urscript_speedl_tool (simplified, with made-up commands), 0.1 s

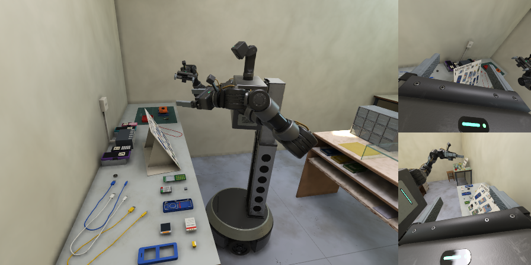R -97 243 1407, 2 10 -100, -99 -16 -3, 110. L -45 214 825, -86 11 51, 48 -20 85, 110. Base. Camera 696, 1 41 91, 100 -2 0

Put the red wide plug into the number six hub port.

right: speedl(in_tool([0.000, 0.000, 0.000, 0.00, 0.00, 0.00]), a=5)
right: rq_move(93)
left: speedl(in_tool([0.000, 0.000, 0.000, 0.00, 0.00, 0.00]), a=5)
left: rq_move(0)
set_base([0.000, 0.000, 0.00])
